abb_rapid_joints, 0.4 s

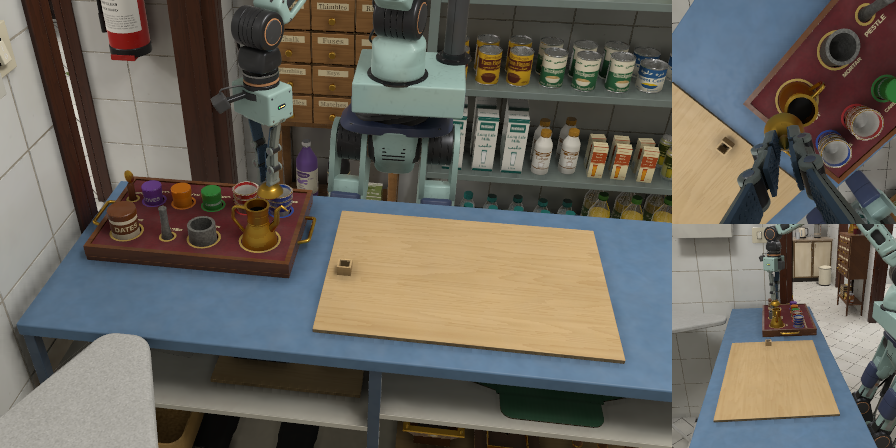R joints 15 35 -11 82 7 63 7, 551 -211 200, 0 0 -100, -55 -83 0, 12. Torso joints 417. Base. Camera 1681 76 904, -81 -11 -58, -14 99 0
MoveAbsJ [15.1,35.3,-10.6,81.9,7.0,63.4,6.7], vmax, fine, tool0;
g_MoveTo 11.7;
Set_torso [416.9];
Set_base [0.0,0.0,0.0];

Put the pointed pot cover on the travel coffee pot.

MoveAbsJ [18.0,37.0,-10.8,81.4,7.3,62.2,3.6], vmax, fine, tool0;
g_MoveTo 0.2;
Set_base [0.1,0.0,0.0];
